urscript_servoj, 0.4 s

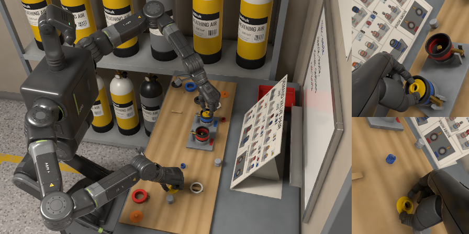R joints 71 58 -81 112 62 -50 22, 477 -189 850, -1 0 -100, 81 59 0, 19, tips 15 23 125, 15 71 126, 7 44 74, -10 40 66, -22 39 59. L joints 111 45 -121 97 89 -35 18, 549 176 915, 0 1 -100, -81 59 1, 8, tips 15 -29 124, 16 -61 126, 6 -44 72, -10 -41 64, -22 -40 58. Torso joints 268. Base. Camera 735 -979 2049, -19 68 -70, 97 23 -5
servoj([1.2434, 1.0148, -1.4113, 1.9472, 1.0891, -0.8767, 0.3918]) # right
rq_move(204) # right
set_thumb([0.015, 0.023, 0.125]) # right
set_index([0.015, 0.071, 0.126]) # right
set_middle([0.007, 0.044, 0.074]) # right
set_ring([-0.010, 0.040, 0.066]) # right
set_little([-0.022, 0.039, 0.059]) # right
servoj([1.9403, 0.7887, -2.1175, 1.6962, 1.5515, -0.6078, 0.3189]) # left
rq_move(233) # left
set_thumb([0.015, -0.029, 0.124]) # left
set_index([0.016, -0.061, 0.126]) # left
set_middle([0.006, -0.044, 0.072]) # left
set_ring([-0.010, -0.041, 0.064]) # left
set_little([-0.022, -0.040, 0.058]) # left
set_torso([0.268])
set_base([0.000, 0.000, 0.0000])

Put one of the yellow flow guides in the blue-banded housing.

servoj([1.2426, 1.0176, -1.4111, 1.9469, 1.0900, -0.8748, 0.3893]) # right
set_thumb([0.015, 0.024, 0.125]) # right
set_middle([0.007, 0.044, 0.073]) # right
set_little([-0.021, 0.039, 0.059]) # right
servoj([1.9364, 0.7897, -2.1188, 1.6970, 1.5449, -0.6035, 0.3220]) # left
rq_move(255) # left
set_thumb([0.015, -0.033, 0.124]) # left
set_index([0.016, -0.058, 0.125]) # left
set_little([-0.021, -0.039, 0.058]) # left
set_base([0.000, 0.000, -0.0002])
